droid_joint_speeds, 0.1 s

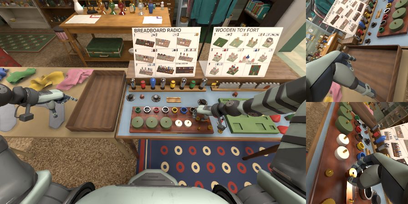R joints 131 28 -12 113 -28 -7 -78, 447 -250 813, 0 0 -100, 59 81 0, 17, tips 12 24 104, 20 55 105, 5 53 105, -8 35 48. L joints 150 11 -58 116 -62 -18 -54, 402 386 975, 0 0 -100, -86 50 0, 61, tips 12 11 103, 13 -89 104, 5 -36 62, -9 -34 55. Torso joints 670. Base. Camera 126 1 1397, 59 1 -80, 2 -100 0

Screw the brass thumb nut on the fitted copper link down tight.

[0.13, -0.21, 0.24, 0.70, 0.74, 1.71, 1.80, 0.97, 0.000, 0.000, 0.000, 0.000, 0.000, 0.000, 0.000, 0.000, 0.000, 0.000, 0.010, -0.012, 0.00, 0.01, 0.00, -0.01, 0.00, 0.00, 0.00, 0.24, 0.000, 0.000, 0.000, 0.000, 0.000, 0.000, 0.000, 0.000, 0.000, 0.000, 0.000, 0.000, 0.000, 0.000, 0.000, 0.00]
